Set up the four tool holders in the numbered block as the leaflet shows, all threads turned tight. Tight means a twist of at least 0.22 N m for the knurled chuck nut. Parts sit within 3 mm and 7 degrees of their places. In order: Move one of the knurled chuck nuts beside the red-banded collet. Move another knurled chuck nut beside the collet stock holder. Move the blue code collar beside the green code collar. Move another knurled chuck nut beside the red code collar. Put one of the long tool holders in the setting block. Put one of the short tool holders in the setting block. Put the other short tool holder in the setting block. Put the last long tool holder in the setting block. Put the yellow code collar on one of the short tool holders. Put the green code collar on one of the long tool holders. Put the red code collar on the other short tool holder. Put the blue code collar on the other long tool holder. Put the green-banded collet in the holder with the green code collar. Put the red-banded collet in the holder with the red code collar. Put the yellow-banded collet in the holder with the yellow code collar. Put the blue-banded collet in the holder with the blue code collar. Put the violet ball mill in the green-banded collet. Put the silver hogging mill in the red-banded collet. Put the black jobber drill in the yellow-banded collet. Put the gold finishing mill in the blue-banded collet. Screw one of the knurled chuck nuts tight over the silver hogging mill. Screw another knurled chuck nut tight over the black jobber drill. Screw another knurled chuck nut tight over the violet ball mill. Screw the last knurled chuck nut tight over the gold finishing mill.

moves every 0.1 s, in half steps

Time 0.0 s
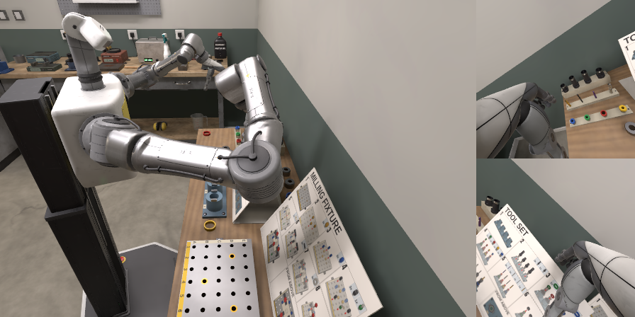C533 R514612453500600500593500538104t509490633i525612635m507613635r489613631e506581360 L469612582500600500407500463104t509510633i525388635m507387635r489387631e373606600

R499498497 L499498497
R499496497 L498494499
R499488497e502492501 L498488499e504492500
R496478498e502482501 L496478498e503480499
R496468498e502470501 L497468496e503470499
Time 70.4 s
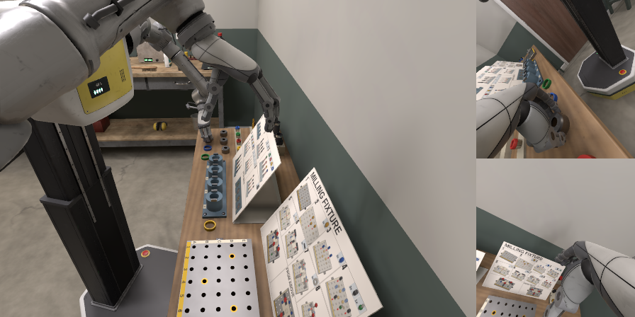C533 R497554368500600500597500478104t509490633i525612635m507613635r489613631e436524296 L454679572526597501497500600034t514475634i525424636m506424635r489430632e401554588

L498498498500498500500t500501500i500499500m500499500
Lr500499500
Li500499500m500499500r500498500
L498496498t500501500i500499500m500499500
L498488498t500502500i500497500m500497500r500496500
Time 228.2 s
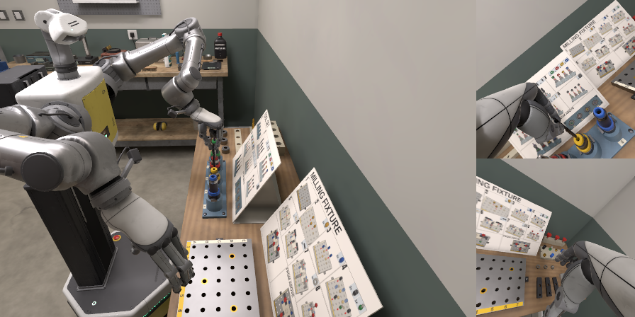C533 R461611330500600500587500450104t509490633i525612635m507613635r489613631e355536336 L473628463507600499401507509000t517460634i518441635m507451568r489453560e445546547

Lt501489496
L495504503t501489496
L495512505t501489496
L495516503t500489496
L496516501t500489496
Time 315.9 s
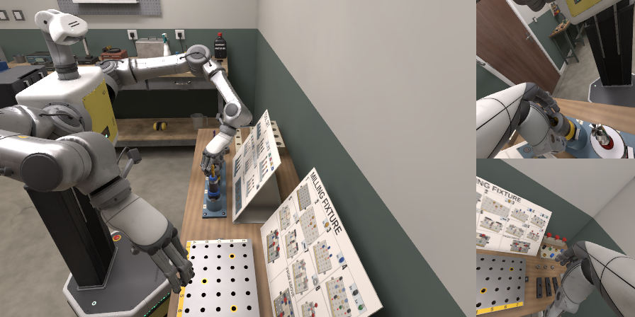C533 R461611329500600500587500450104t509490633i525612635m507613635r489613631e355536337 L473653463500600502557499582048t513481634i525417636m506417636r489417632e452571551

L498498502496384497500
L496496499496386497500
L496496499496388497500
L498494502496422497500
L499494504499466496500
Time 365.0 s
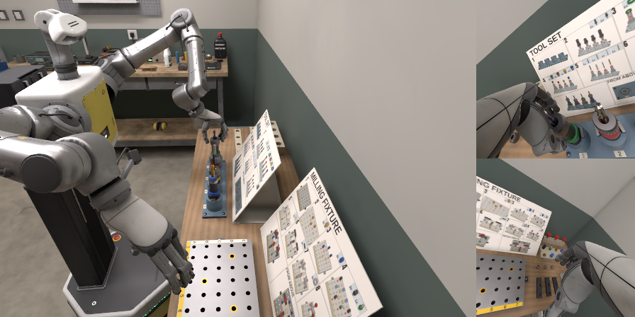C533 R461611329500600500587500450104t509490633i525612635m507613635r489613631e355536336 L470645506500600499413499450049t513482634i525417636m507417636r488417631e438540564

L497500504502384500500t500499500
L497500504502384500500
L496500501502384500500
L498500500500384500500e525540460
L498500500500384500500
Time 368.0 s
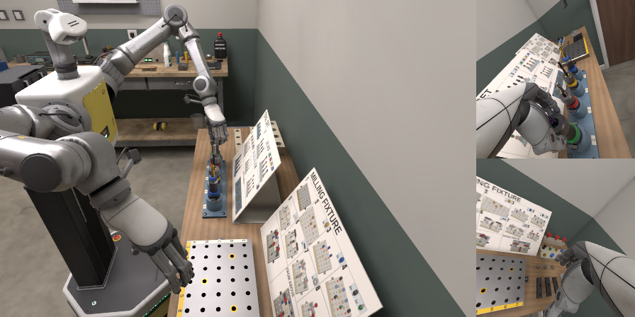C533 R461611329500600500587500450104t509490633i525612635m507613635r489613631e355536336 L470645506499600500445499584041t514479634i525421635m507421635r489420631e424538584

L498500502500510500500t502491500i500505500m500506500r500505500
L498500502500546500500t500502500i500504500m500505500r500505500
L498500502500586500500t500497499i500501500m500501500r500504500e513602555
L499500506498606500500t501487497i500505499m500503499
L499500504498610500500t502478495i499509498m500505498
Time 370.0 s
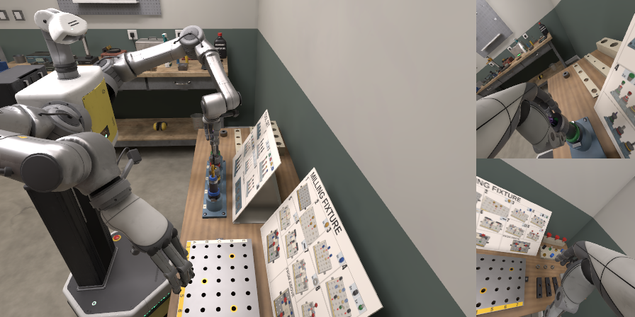C533 R461611329500600500587500450104t509490633i525612635m507613635r489613631e355536336 L470645507500600500515500401034t514475634i525425635m507424635r489430631e448554549

L496498501500610498500t501479495
L496498501500612500500t501479495m500509497
L496498501500612500500t501479494
L496498501500610500500t501479494
L496498501500610498500t501479494
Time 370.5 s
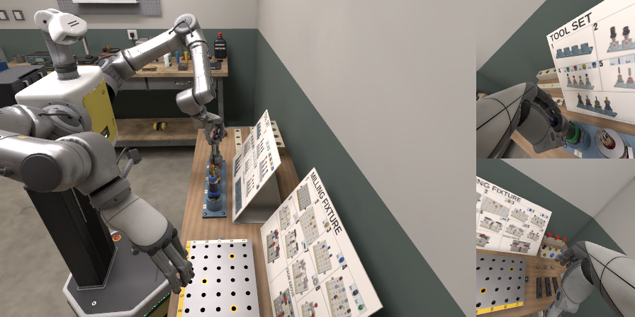C533 R461611329500600500587500450104t509490633i525612635m507613635r489613631e355536336 L470645506499600500425499433034t514475634i525425635m507424635r489430631e442544557

L496498501500610498500t501479495e463478573
L496498501500610500500t501479495
L495498503500610500500t501479495e450488587
L497498504498610500500t501479495
L495498503498608500500t501478494e450484562
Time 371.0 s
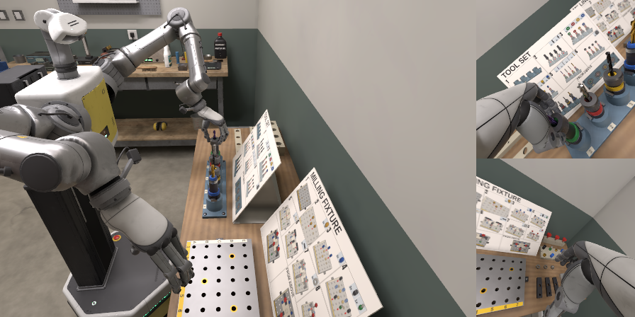C533 R461611329500600500587500450104t509490633i525612635m507613635r489613631e355536336 L470645507499600501403499525034t514475634i525425635m507424635r489430631e431540577

L495500503498602502500t501478494
L498498502498568500500t501478494
L500496502496528497500t501479495m499510497
Lt501479495
Lt501479495
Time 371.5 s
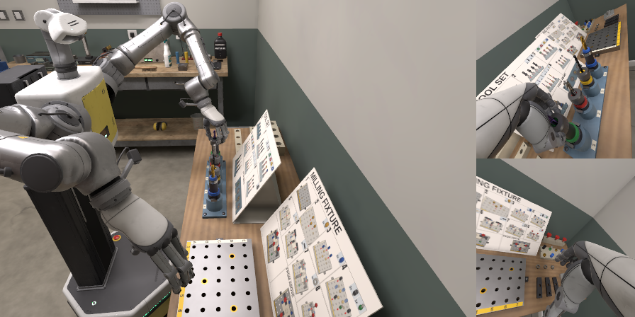C533 R461611329500600500587500450104t509490633i525612635m507613635r489613631e356536336 L470645507500600500420500561034t514475634i525425635m506424635r489430631e426536581

Lt501482496i499510498m500508498
Lt500492499i500504499m500503499
Lt500500499i500499500m500499500
L498498502500498500500t500501500r500499500
Li500499500m500499500r500498500
L498500502500490500500i500499500m500499500
L498500502500480500500t500501500i500498500m500498500r500497500
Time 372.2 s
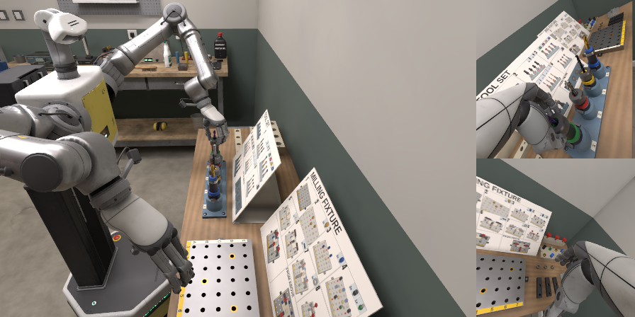C533 R461611329500600500587500450104t509490633i525612635m507613635r489613631e356536336 L470645507500600500417499556039t514477634i525423635m506422636r489428631e426536581

L496500501500448500500t499505500i500494500m500495500r500493500e516524499
L496498501500412500500t499506500r500490500
L498498500500390498500t499503500r500491500e551520442
L500498498500384498500r500495500
L498498498502384498500t500499500e558512401
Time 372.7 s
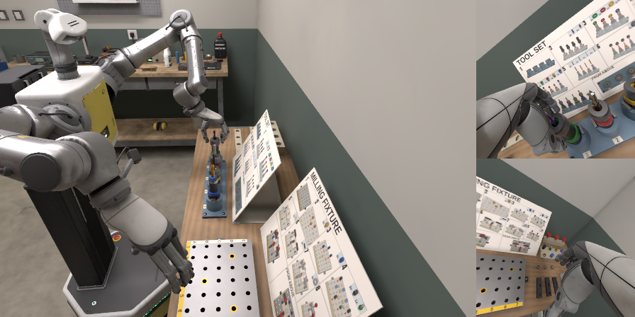C533 R461611329500600500587500450104t509490633i525612635m507613635r489613631e355536336 L470645507499600499401499486049t513482634i525418635m506417636r488417631e435542572

L498500500502386500500
L496500501502384500500
L495500503502384500500e538530423
L495500503502384500500
L498500502502384500500
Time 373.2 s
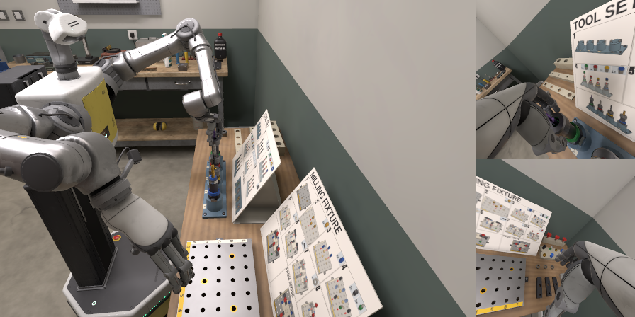C533 R461611329500600500587500450104t509490633i525612635m507613635r489613631e355536336 L470645507500600499472499404048t513482634i525417635m506417636r488417631e445548553

L498500500500384500500
L498500502500386500500
L496500501500386502500e514542499
L496500501500386502500
L498500502500384500500
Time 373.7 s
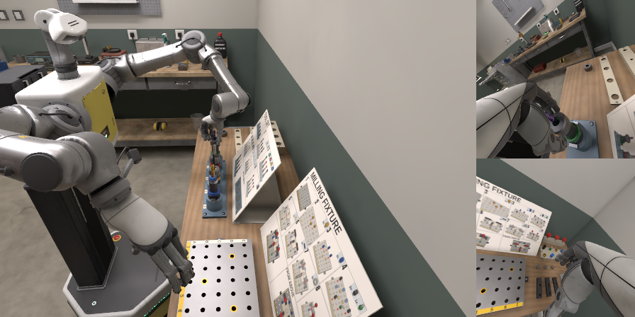C533 R461611329500600500587500450104t509490633i525612635m507613635r489613631e355536336 L470645506500600501569500427048t513482634i525417635m506417636r488417631e449559551

L498500502498384500500
L500500502498386500500
L497500504498386500500e485522564
L498500502498386500500
L498498502498384500500
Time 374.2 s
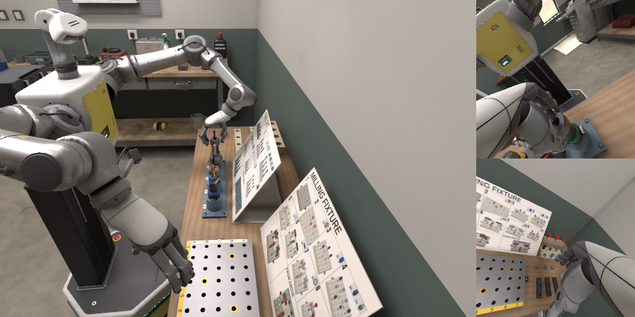C533 R461611329500600500587500450104t509490633i525612635m507613635r489613631e355536336 L470645507500600501599500511048t513482634i525417635m506417636r488417631e446566566

L498498502498384498500
L498498502498386498500
L498498502496384497500e442484585
L498498502496384497500
L498498502496384497500
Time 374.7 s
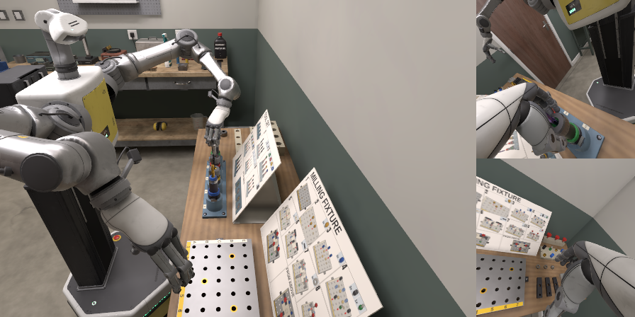C533 R461611330500600500587500450104t509490633i525612635m507613635r489613631e355536336 L470645507500600502540498592048t513481634i525417635m506417636r488417631e433563588

L498498502496384497500
L498498502498384498500
L496496499498388498500
L496494499496422497500
hold
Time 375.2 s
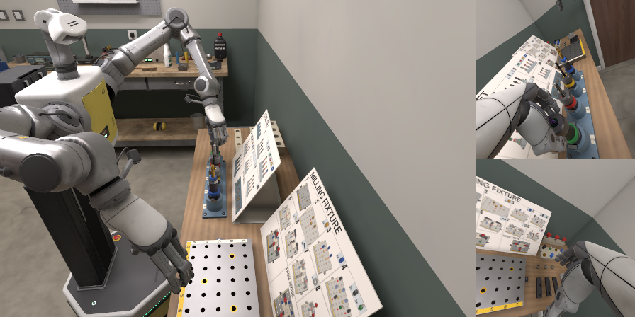C533 R461611329500600500587500450104t509490633i525612635m507613635r489613631e355536336 L470645506499600500449499586048t513481634i525417635m506417636r488417631e425541587

L499498504500494498500
hold
hold
Lt500499500i500501500m500502500r500501500
L496498499500502498500t501495500i500504500m500505500r500505500
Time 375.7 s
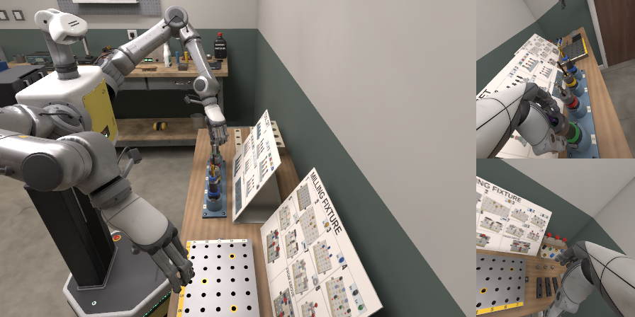C533 R461611330500600500587500450104t509490633i525612635m507613635r489613631e355536336 L470645507499600500446499584047t513481634i525418635m506418636r488417631e424539586

L498498500500504500500t501492500i500508500m500508500r500508500
L498498502500512500500t502490500m500506500r500505500
L498500502500546500500t500501500i500505500m500506500r500505500
L498500502500584500500t500499499i499500500m500502499r500506500e513612555
L501500506498604500500t501489498i499504499m500503499
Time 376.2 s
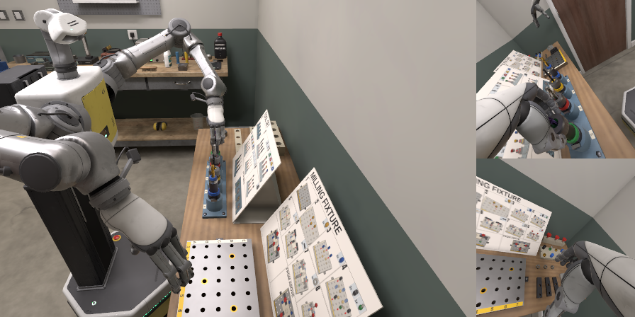C533 R461611330500600500587500450104t509490633i525612635m507613635r489613631e355536336 L470645507500600501485499599037t514478634i525425635m506424636r489427631e425552593

L499500504498610502500t502479496i499508498m500504498
L498500500500610502500t502476494i499513497m500507498
L498500500500610500500t502478494i499514496
L498500500500610500500t502478494i499515496m500508497r500502500e560524423
L496500499500610502500t502478494
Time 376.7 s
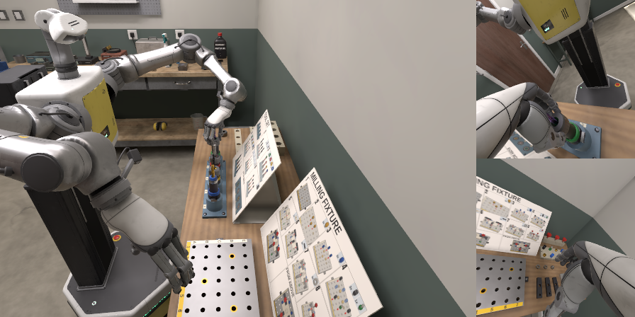C533 R461611329500600500587500450104t509490633i525612635m507613635r489613631e355536336 L470645507501600500575500567034t514475634i525425635m506425635r489430631e438567584

L496498499502610500500t502478494m500508498r500501500
L496498499502610500500t502477494
L496498499502610500500t502477494
L496498499502610500500t502477494e532484410
L496498499502612498500t501477494
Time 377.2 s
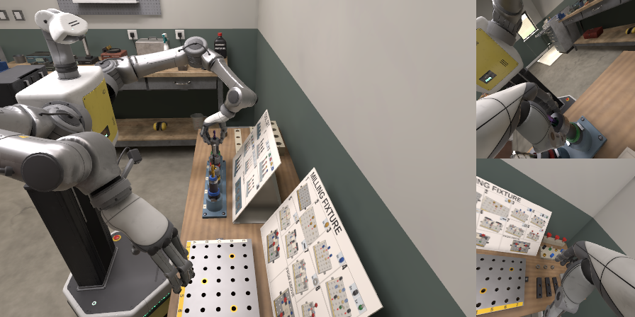C533 R461611329500600500587500450104t509490633i525612635m507613635r489613631e355536336 L470645507500600499599500484034t514475634i525425635m506425636r489431631e448566563

L496498499502610498500t501477494
L498498500502610498500t501477494
L498498500502612498500t501477494
L498498500502612498500t501477494e498462465
L496498499502610498500t501477494
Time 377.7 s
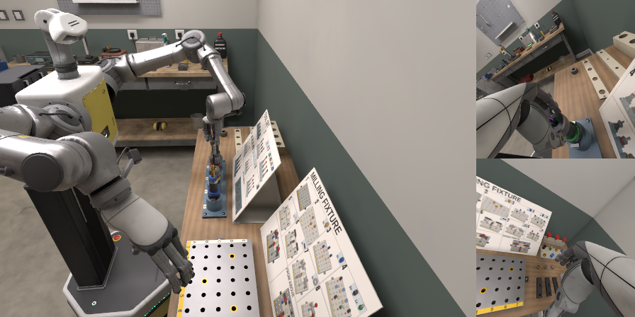C533 R461611329500600500587500450104t509490633i525612635m507613635r489613631e355536336 L470645507500600499531499405034t514475634i525425635m506425636r489431631e449558552

L496498499502610498500t501477494
L498498500500610500500t501477494e484460507
L498498500500610500500t501477494
L498498502500610498500t501478494
L496498499500610498500t501477494e471464548
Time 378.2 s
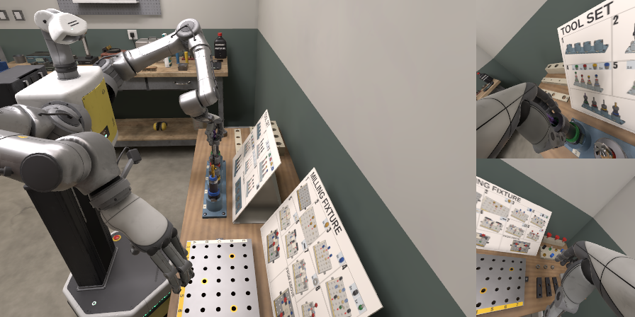C533 R461611329500600500587500450104t509490633i525612635m507613635r489613631e355536336 L470646507500600500438500421034t514475634i525425635m506425636r489431631e445548556

L496498499500612500500t501477494
L496498501500612500500t501477494
L498498502498610500500t501478494e452484587
L496498501498608500500t501477494
L496498501498608500500t501477494
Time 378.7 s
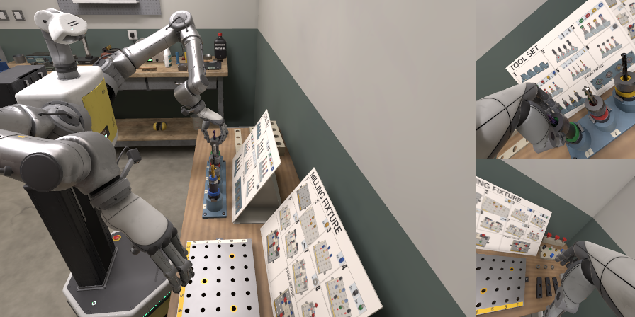C533 R461611330500600500587500450104t509490633i525612635m507613635r489613631e355536336 L470646507499600501400499509034t514475634i525425635m506425636r489431631e434543575

L496500501498602500500t501477494e453488561
L494500501498594502500t501477494
L496498501498570502500t501478494
L500498500496534499500t501478494
Lt501478494
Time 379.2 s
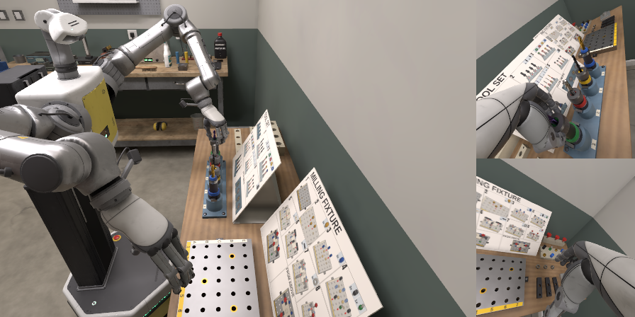C533 R461611329500600500587500450104t509490633i525612635m507613635r489613631e355536336 L470646507500600501422500563034t514475634i525425635m506425636r489431631e426538583

Lt501477494
Lt501477494
Lt500481495i499512497m500506498
Lt500490498i499506499m500503499
L498498502500498500500t500499500i499500500m500501500
Lt500501500i500499500m500499500r500499500
L496498501500498500500
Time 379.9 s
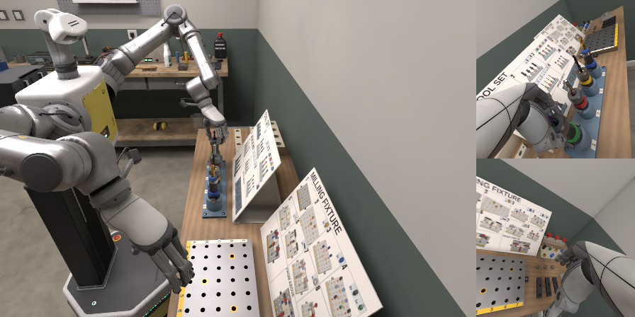C533 R461611329500600500587500450104t509490633i525612635m507613635r489613631e355536336 L470645507499600500422499562037t514477634i525424635m506424636r489430631e426538583

L496500501500492500500i500499500m500499500r500498500
L496500501500484500500t500500499i500499500m500499500r500498500
L496500501500460500500t499504500i500495500m500495500r500494500
L498498502500426500500t499506500i500494500m500492499r500490500e527526484
L500498502500398498500t499504500r500489500
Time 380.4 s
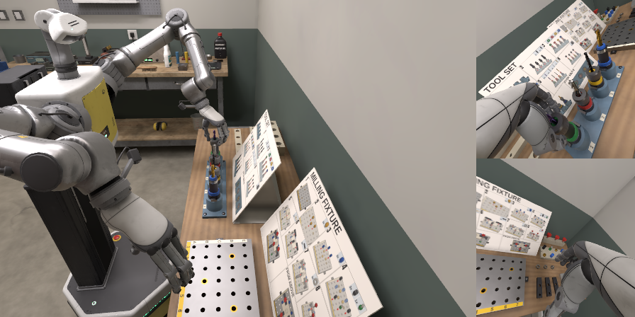C533 R461611330500600500587500450104t509490633i525612635m507613635r489613631e355536336 L470646507499600500407499536046t513481634i525419635m506419636r488424631e428542583

L500498500500388498500t500501500i500498500m500498500e556512423
L500498498502384498500
L498498500502384498500
L498498502502384498500
L495500503502384500500e543528418
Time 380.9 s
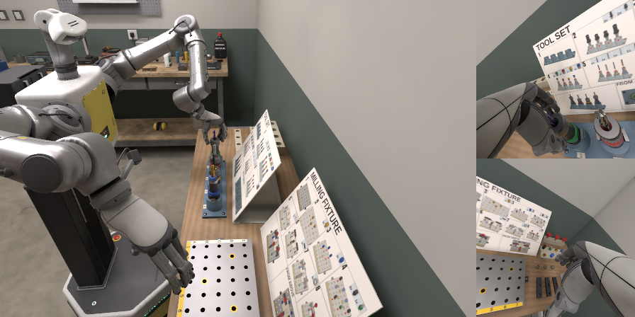C533 R461611329500600500587500450104t509490633i525612635m507613635r489613631e355536336 L470645507500600499421499439049t513482634i525417635m506417636r488416631e441546563

L495500503502386502500
L498500502502386500500
L498500502502384500500
L498500502500384500500e521544475
L498500502500384502500
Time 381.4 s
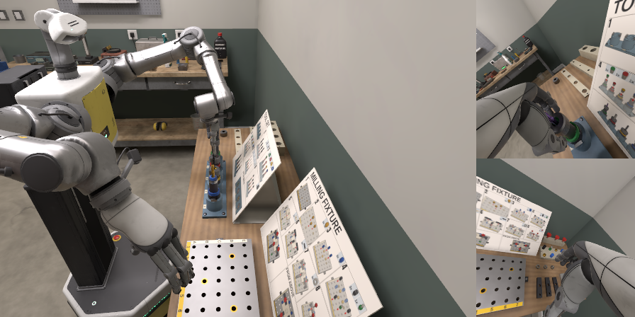C533 R461611329500600500587500450104t509490633i525612635m507613635r489613631e355536336 L470645507501600500513500401049t513482634i525417635m506417636r488416631e448556551

L498500502500384502500
L498500502500386500500
L497500504500386500500
L497500504498386500500e494534548
L498500502498384500500
